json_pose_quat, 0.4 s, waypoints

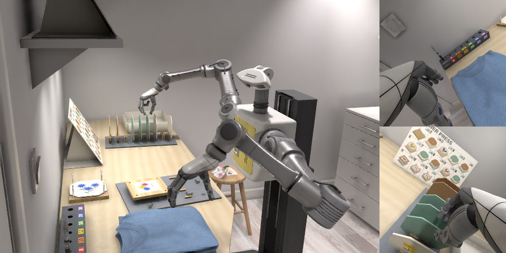R 435 -702 181, 0 0 -100, 100 -5 0, 22, tips 16 32 134, 26 70 136, 7 70 135, -11 44 71. L 490 463 230, 0 0 -100, -100 0 0, 104, tips 9 10 133, 25 -112 135, 7 -113 135, -11 -113 131. Base. Camera 776 1434 772, -26 -92 -30, -96 26 2
{"right": {"position": [0.435, -0.702, 0.181], "rotation": [0.001, -0.724, -0.689, -0.001], "gripper": 0.022, "thumb": [0.016, 0.032, 0.134], "index": [0.026, 0.070, 0.136], "middle": [0.007, 0.070, 0.135], "ring": [-0.011, 0.044, 0.071]}, "left": {"position": [0.490, 0.463, 0.230], "rotation": [0.001, 0.707, -0.707, -0.001], "gripper": 0.104, "thumb": [0.009, 0.010, 0.133], "index": [0.025, -0.112, 0.135], "middle": [0.007, -0.113, 0.135], "ring": [-0.011, -0.113, 0.131]}, "base": [0.000, 0.000, 0.000]}

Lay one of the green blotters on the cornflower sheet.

{"right": {"position": [0.435, -0.701, 0.175], "gripper": 0.020, "thumb": [0.016, 0.033, 0.134], "index": [0.026, 0.068, 0.136], "middle": [0.007, 0.068, 0.135]}, "left": {"position": [0.489, 0.463, 0.230]}}
